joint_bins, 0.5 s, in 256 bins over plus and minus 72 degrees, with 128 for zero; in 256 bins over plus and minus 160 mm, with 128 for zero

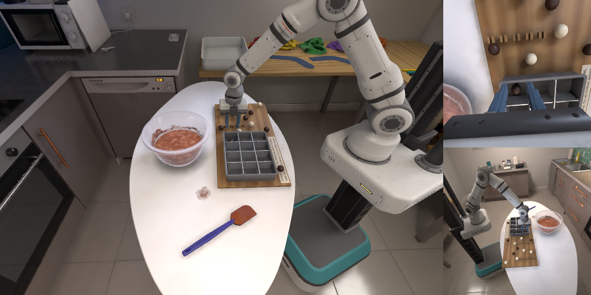R joints 44 35 105 1 40 69, 437 -365 93, 0 1 -100, -92 40 0, 35. Torso joints 532. Base. Camera 818 307 688, -32 -65 -69, -90 44 1

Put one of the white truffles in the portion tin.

148 136 114 128 134 108 80 128 128 128 128
